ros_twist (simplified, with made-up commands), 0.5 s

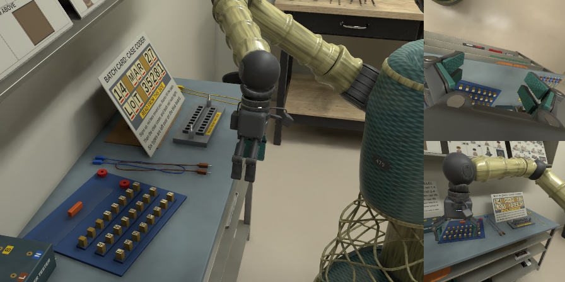R 691 21 246, 15 10 -98, 72 67 18, 112. Base. Camera 1294 830 939, -45 -72 -52, -85 53 1

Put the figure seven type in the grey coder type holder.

twist: {linear: {x: 0.051, y: -0.084, z: -0.025}, angular: {x: 0.21, y: -0.03, z: -0.68}}
gripper: {position: 0.112}
cmd_vel: {linear: {x: 0.000, y: 0.000}, angular: {z: 0.000}}
